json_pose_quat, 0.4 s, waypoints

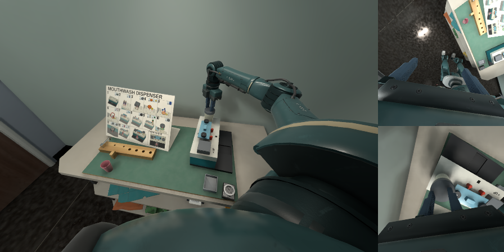R 523 -489 219, 0 0 -100, -99 14 0, 32. L 392 278 620, 0 0 -100, 0 -100 0, 110. Base. Head -35 42. Camera 97 -47 618, 61 -43 -67, -57 -82 0
{"right": {"position": [0.523, -0.489, 0.219], "rotation": [0.003, -0.655, 0.756, 0.000], "gripper": 0.032}, "left": {"position": [0.392, 0.278, 0.620], "rotation": [0.000, 1.000, 0.000, 0.001], "gripper": 0.110}, "base": [0.000, 0.000, 0.000], "head": [-0.611, 0.733]}

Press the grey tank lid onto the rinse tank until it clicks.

{"right": {"position": [0.523, -0.489, 0.231], "rotation": [0.004, -0.655, 0.756, 0.000]}, "head": [-0.610, 0.732]}
